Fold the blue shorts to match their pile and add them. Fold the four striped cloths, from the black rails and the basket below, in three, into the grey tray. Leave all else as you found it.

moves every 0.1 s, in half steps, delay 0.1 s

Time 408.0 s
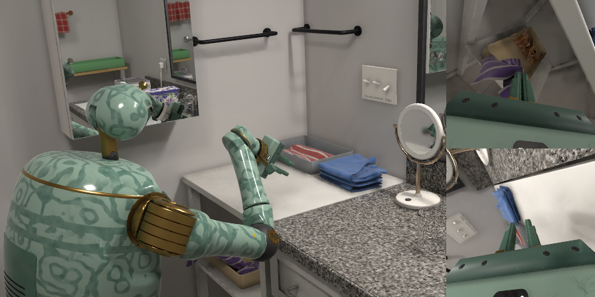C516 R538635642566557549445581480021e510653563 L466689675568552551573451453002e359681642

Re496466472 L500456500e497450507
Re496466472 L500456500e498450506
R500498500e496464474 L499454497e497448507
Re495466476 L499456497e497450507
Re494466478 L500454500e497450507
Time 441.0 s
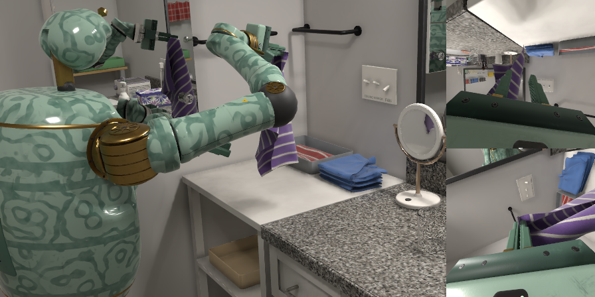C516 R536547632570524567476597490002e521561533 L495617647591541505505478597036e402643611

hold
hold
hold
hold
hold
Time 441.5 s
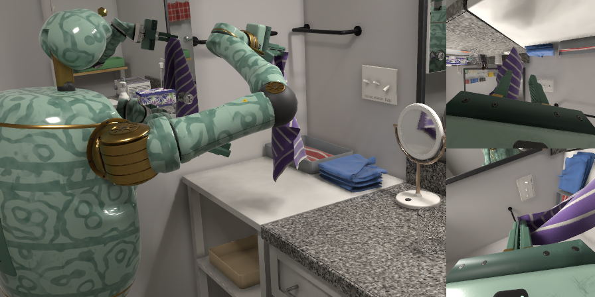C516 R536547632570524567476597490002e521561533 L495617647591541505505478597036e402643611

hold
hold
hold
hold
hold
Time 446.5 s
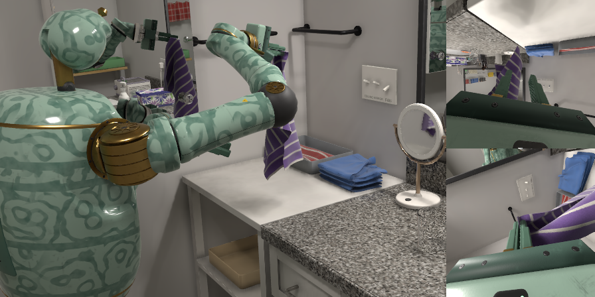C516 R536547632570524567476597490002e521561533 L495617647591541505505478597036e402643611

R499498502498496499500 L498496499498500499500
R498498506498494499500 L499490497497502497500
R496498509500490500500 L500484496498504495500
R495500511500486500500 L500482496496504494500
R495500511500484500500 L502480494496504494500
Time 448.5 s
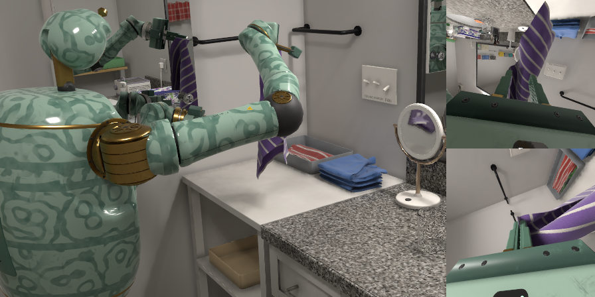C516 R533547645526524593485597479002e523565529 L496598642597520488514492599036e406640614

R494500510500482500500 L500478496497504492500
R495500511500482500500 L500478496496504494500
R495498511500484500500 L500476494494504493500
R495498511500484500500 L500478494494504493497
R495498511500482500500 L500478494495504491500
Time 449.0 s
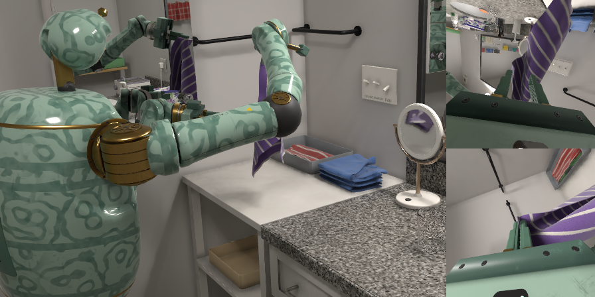C516 R531547648510525596489597477002e522566531 L497592641598513483518496598036e408639615

R494498510500482500500 L500478494495504491500
R494498508501484498500 L500478496496504494500
R494498508503486499500 L500480496496504494500
R497500507502488501500 L500484496496504494500
R496500505500492500500 L499490497497502497500e507496494
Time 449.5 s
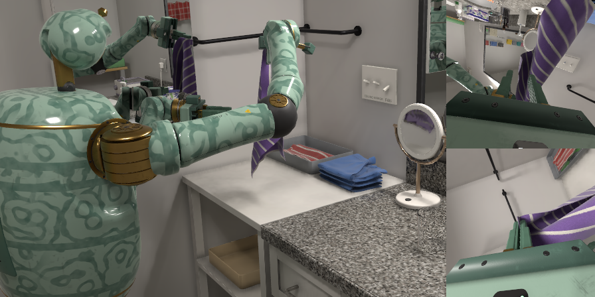C516 R530547651495524597493597476002e520568536 L497587640598506479521499598033e409638616

R497498501 L498494499
L499496497
hold
hold
hold
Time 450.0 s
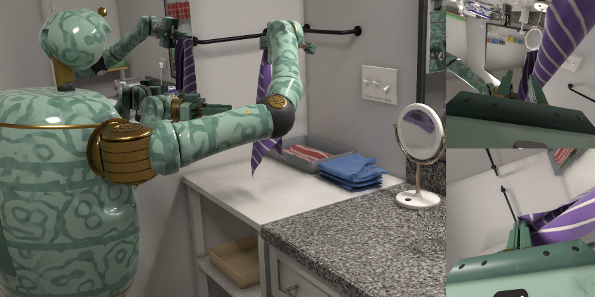C516 R530547652491524597494597475002e520568537 L497585639597504478522500598033e410637615

hold
hold
hold
R500498500500498500500
hold
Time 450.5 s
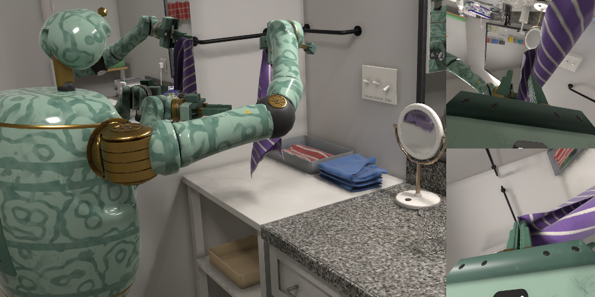C516 R530547652491524597493597475002e520568537 L497585639597504478522500598033e410637615

R498500499
hold
hold
hold
hold
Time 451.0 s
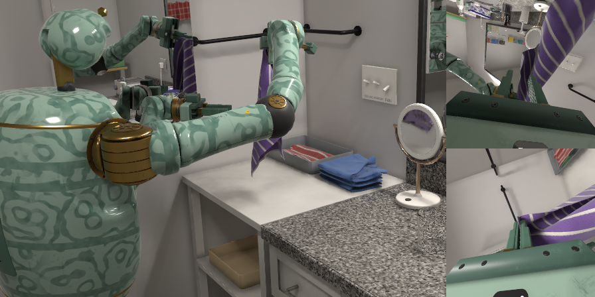C516 R530547652491524597494597475002e520568537 L497585639597504478522500598033e410637615

hold
hold
hold
hold
hold
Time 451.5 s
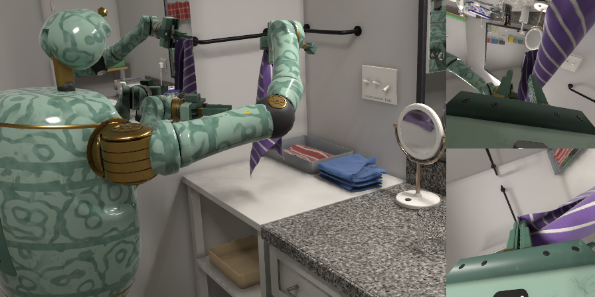C516 R530547652491524597494597475002e520568537 L497585639597504478522500598033e410637615

hold
hold
hold
hold
hold
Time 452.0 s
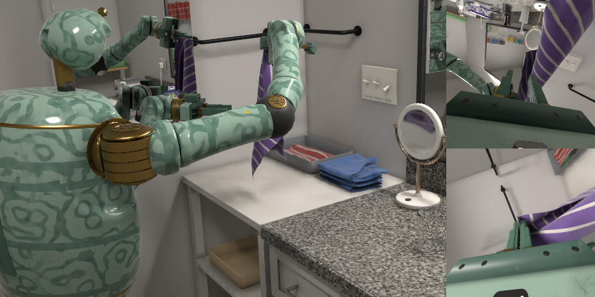C516 R530547652491524597494597475002e520568537 L497585639597504478522500598033e410637615

hold
hold
hold
hold
hold
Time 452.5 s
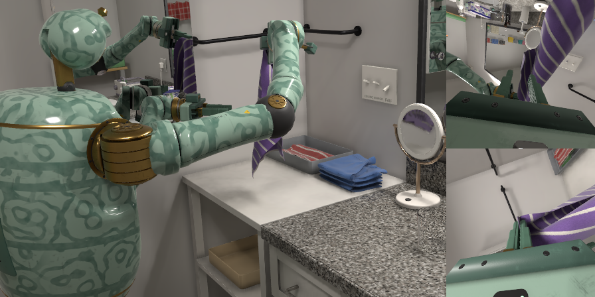C516 R530547652491524597494597475002e520568537 L497585639597504478522500598033e410637615

hold
hold
hold
hold
hold
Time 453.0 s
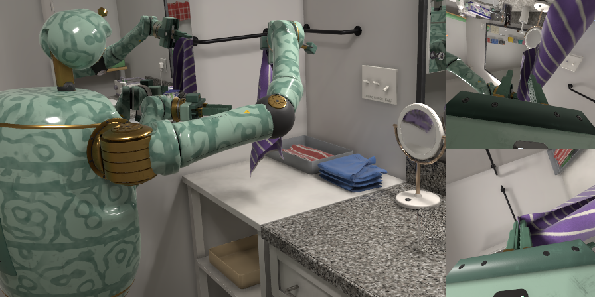C516 R530547652491524597494597475002e520568537 L497585639597504478522500598033e410637615

hold
hold
hold
hold
hold
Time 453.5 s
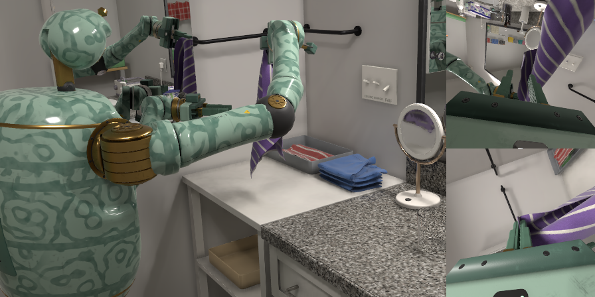C516 R530547652491524597494597475002e520568537 L497585639597504478522500598033e410637615

hold
hold
hold
hold
hold
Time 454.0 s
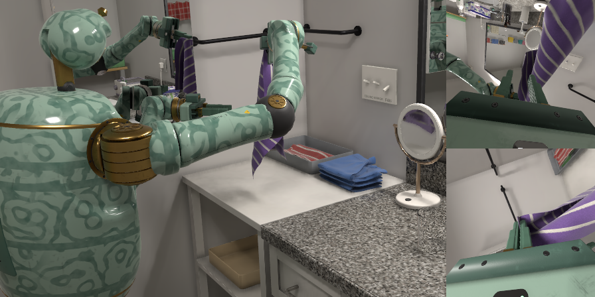C516 R530547652491524597494597475002e520568537 L497585639597504478522500598033e410637615

hold
hold
hold
hold
hold
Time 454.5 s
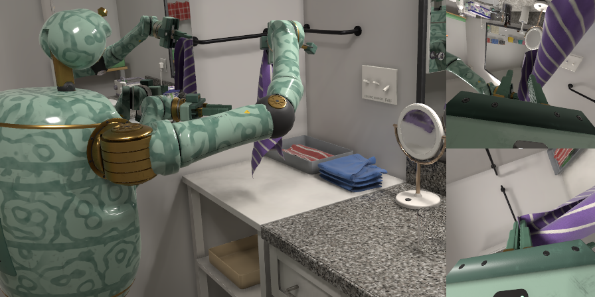C516 R530547652491524597494597475002e520568537 L497585639597504478522500598033e410637615

hold
hold
hold
hold
hold
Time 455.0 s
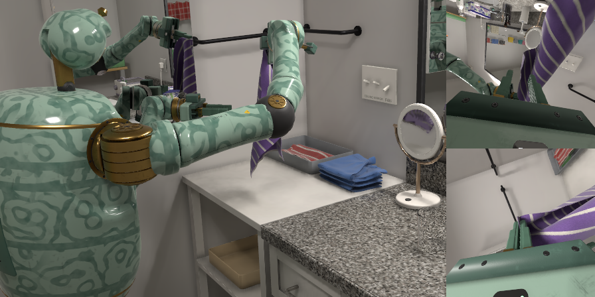C516 R530547652491524597494597475002e520568537 L497585639597504478522500598033e410637615

hold
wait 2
L504498500
L512498498500498500500
L519498497
L524496495500496500500e506496500
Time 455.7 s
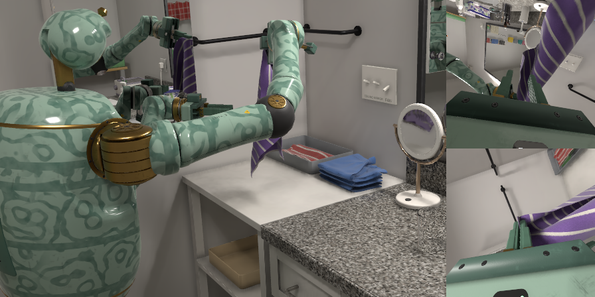C516 R530547652491524597494597475002e520568537 L499585639598504478522500598033e411637615

L528496496e508496501
L528498496500496500500e507494503
L528498496500496500500e506494500
L528498496501496498497e505494504
L528498496500494500497e507496503
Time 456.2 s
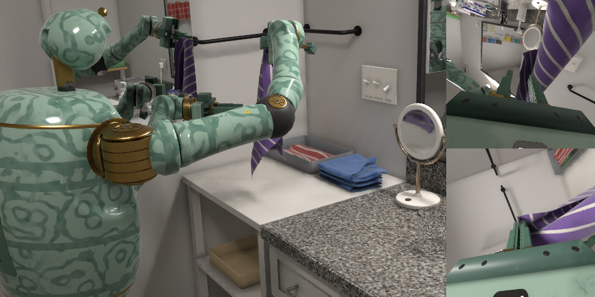C516 R530547652491524597494597475002e520568537 L506585638598504482518500598033e414635615

Re502494496 L528498494e506494507
L528498494e503492514
L528498494e504492510
L528500494
L528500494
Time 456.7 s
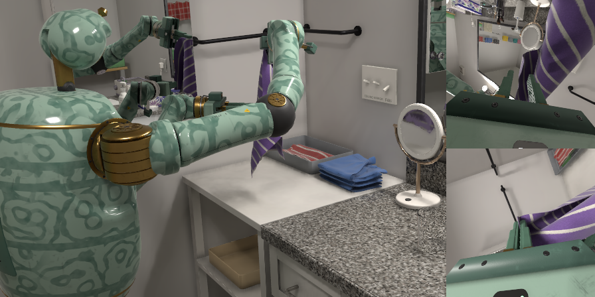C516 R530547652491524597494597475002e520567537 L514585637599504484516500599030e415632618

L526500494
L524500495e506492507
L519500495e500494515
L512500498e498496514
L505500498e497498507
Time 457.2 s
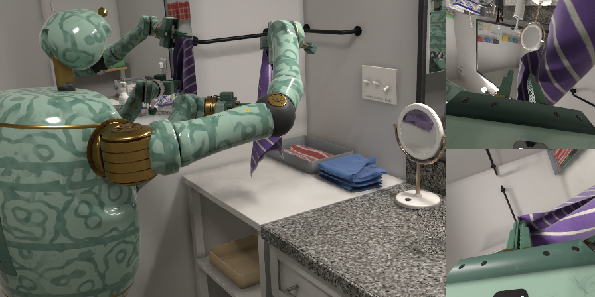C516 R530547652491524597494597475002e520568537 L522585636599504484516500599030e418630619

hold
hold
hold
hold
hold
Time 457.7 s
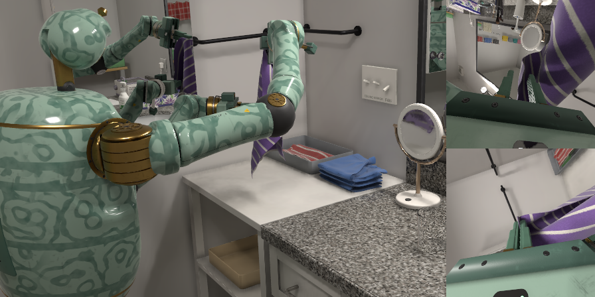C516 R530547652491524597494597475002e520567537 L523585636599504484516500599030e418629620

hold
hold
hold
hold
L500498500501500498493
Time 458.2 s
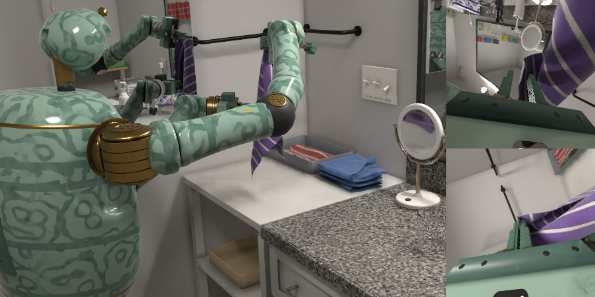C516 R530547652491524597494597475002e520567537 L523585636599504484516500599030e418629620

L503498499501500498485
hold
L501498498500500500494
L501498498
L503498499500500500492
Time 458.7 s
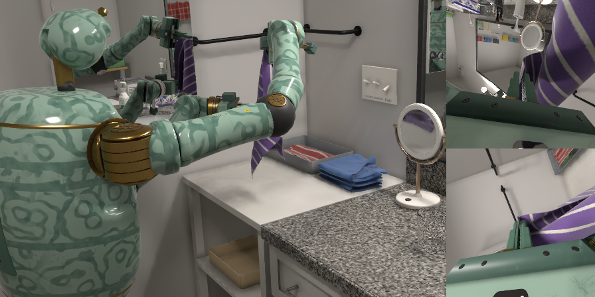C516 R530547652491524597494597475002e520567537 L523585636599504484516500599008e418629620

L503500499
hold
L501500498
hold
hold
L498498499
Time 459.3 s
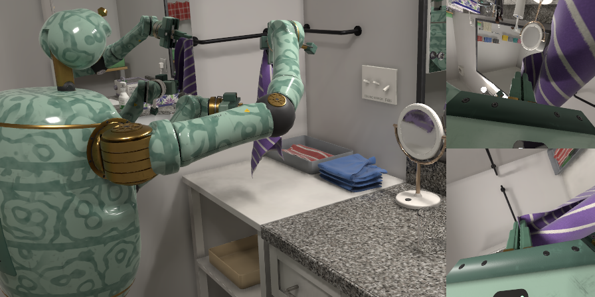C516 R530547652491524597494597475002e520567537 L524585636599504484516500599002e418629620

hold
hold
hold
hold
hold
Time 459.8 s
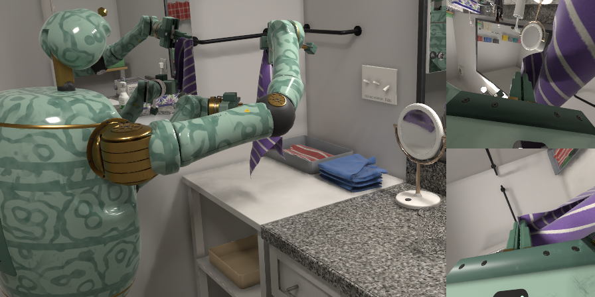C516 R530547652491524597494597475002e520567537 L524585636599504484516500599002e418629620

R505500498500504500500 L497498503504498502500
R512502498500508500500 L493496506510496502500
R518504499500510500500 L489494506515494500500
R522506498501512498500 L487494510519494501500
R527510498499514497500 L487494516523494503500
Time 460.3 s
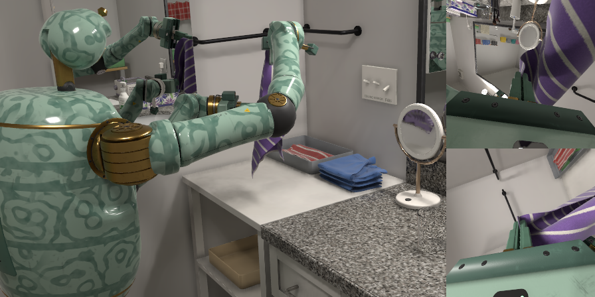C516 R532547652495524597492597476002e520567536 L523585637599505487513494599002e418629621

R527510498498514499500 L487492516525492502500
R525508497500516500500 L486492518525492502500
R523510497501516498500 L488492519525492502500
R520510498501516498500 L488492519525492502500
R518512499498516499500 L489492521525492502500
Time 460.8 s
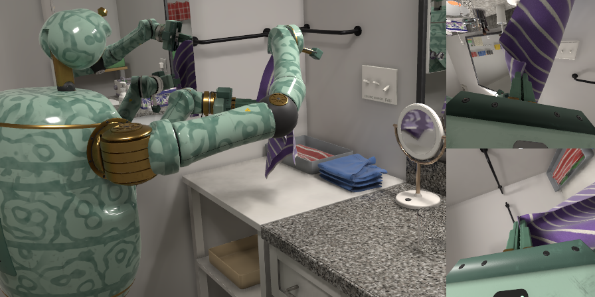C516 R540550651509524597490597477002e521567534 L519583642599509496507471596002e416629625

R513510499498516499500 L489492521524492504500
R510510498501516498500 L489492521524492506500
R509510495501516498500 L490492524524492506500e501492513
R509512495498516499500e502496496 L491492527524492506500
R508512497498516499500e500498500 L492492529526492506500
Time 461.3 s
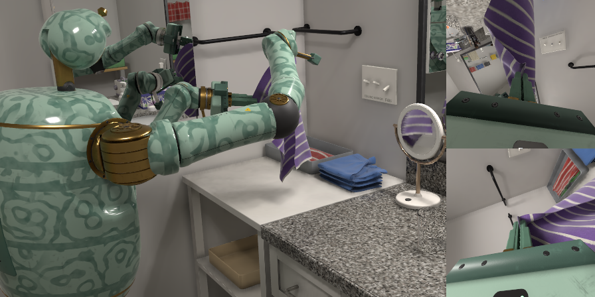C516 R544554651524524594488597478002e522568533 L517581648599513506501450587002e415627629

R506510496498516499500 L494490530525492508500
R505512498498514499500 L495492533523492507500
R508512497501516498500 L497492533524490506500
R506512496501516498500 L500490532524492506500
R506512496501516498500 L499490534525492508500
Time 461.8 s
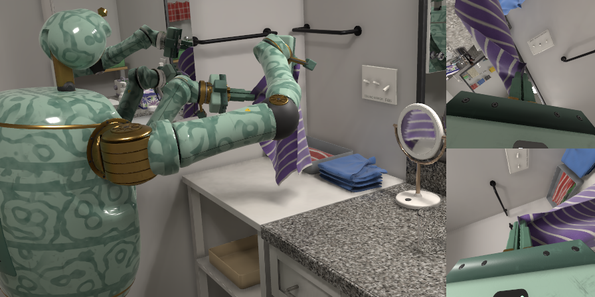C516 R546557650536525590486597479002e521568533 L515579656597517516499433575002e414623635

R505512498498516499500 L499490534525492508500
R503512497498516499500 L501492533524492506500
R505512498498516499500 L502490531524492506500
R507510499501516498500 L503490529523492507500
R507510499501516498500 L505490530520492508500
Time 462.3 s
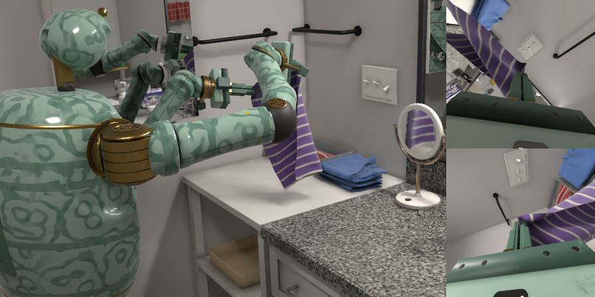C516 R548561649551525582484597481002e520571536 L516577666594518529499417555002e414619641

R504512500500516500500e493498517 L507490531520492510500
R504512500498516499500 L509490530520492510500
R504510500498516499500 L512490529519492512500
R504510500500516500500 L514490530519494512500
R506510500500516500500 L516490530517494511500
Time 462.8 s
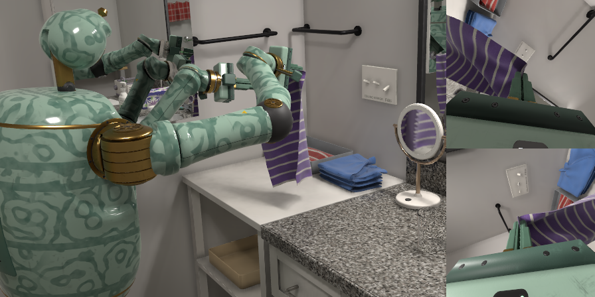C516 R550564649563524574482597483002e518571540 L518574675590521539505408539002e416612644

R504510502498516499500 L519490532517492511500
R504510502498518499500 L521490533519492512500
R503510503500516500500 L521488533519494512500
R503510503500516500500 L524488532517494511500
R503508503500516500500 L524490530517492511500
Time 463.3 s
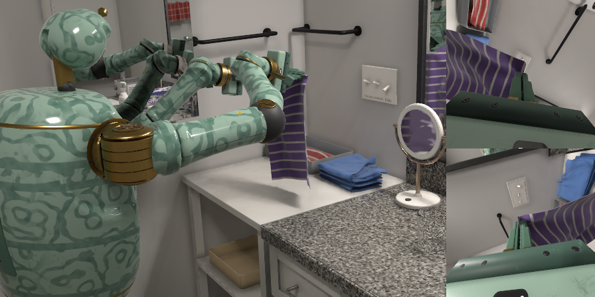C516 R551567650574525563480597486002e515573546 L524572684584524548513404523002e420602647

R503508503500514500500 L523490527515494511500
R502506501500512500500 L519492521511496509500
R500504500499508497500 L514494514508496506500
L506496507506498502500
R498498499500502500500
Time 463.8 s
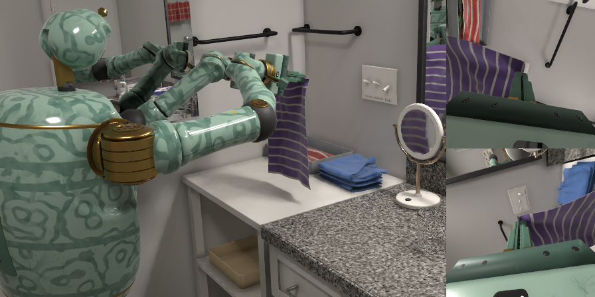C516 R552569651581524554479597488002e511573551 L530570692579525556521403513002e425593646

R498498499
L498498499
hold
hold
hold
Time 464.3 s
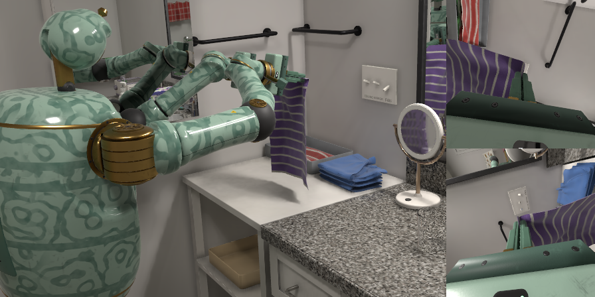C516 R552569651581524553479597488002e511573552 L530570692579524556521403512002e425592646

hold
hold
hold
hold
hold
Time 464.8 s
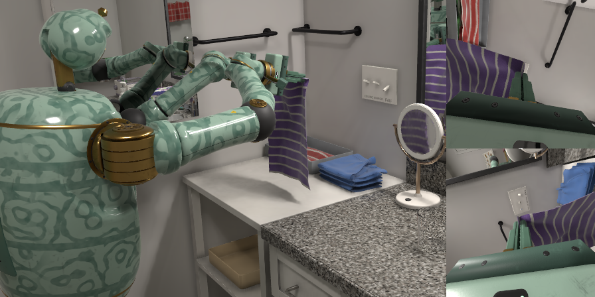C516 R552569651581524553479597488002e511573552 L530569692579524556521403512002e425592646

hold
hold
hold
hold
hold
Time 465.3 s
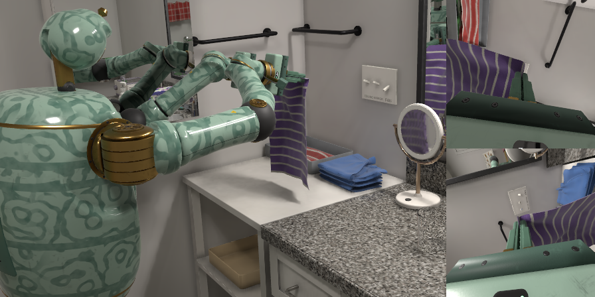C516 R552569651581524553479597488002e511573552 L530570692579524556521403512002e425592646

hold
hold
hold
hold
hold
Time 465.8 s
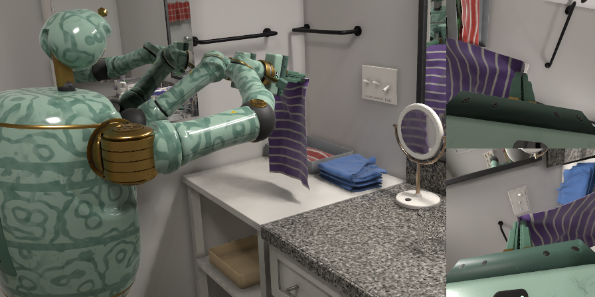C516 R552569651581524553479597488002e511573552 L530570692579524556521403512002e425592646

hold
hold
hold
hold
hold
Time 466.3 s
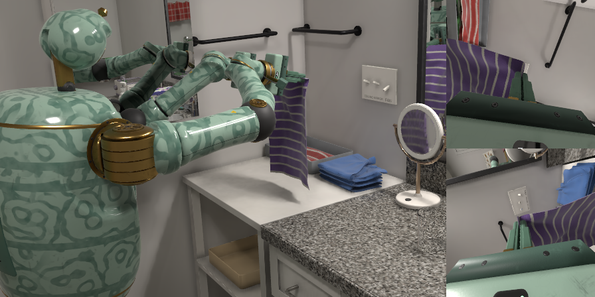C516 R552569651581524553479597488002e511573552 L530570692579524556521403512002e425592646

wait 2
B502499500
B505497500
B509495500
B512493500
B515492500
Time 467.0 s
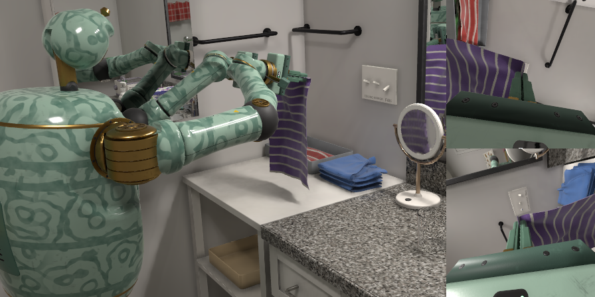C516 R554569651581524553479597488002e513573552 L532569692579524556521403512002e428592647

B517491500
B518490499
B519489499
B520489500
B519490500
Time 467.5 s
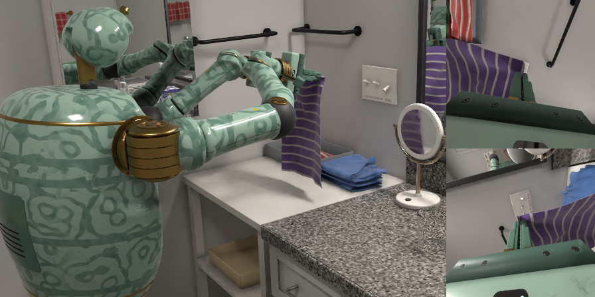C516 R565569654581524553479597488002e524573554 L543569694579524556521403512002e438592649

B517491500
B515492500
B513493500
B511494500
B507496500
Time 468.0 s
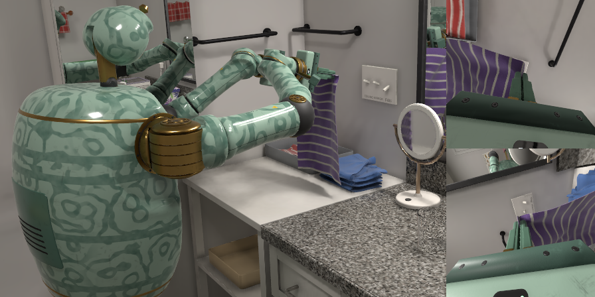C516 R575569656581524553479597488002e534573557 L553570697579524556521403512002e448592651

B503498500
hold
hold
hold
hold
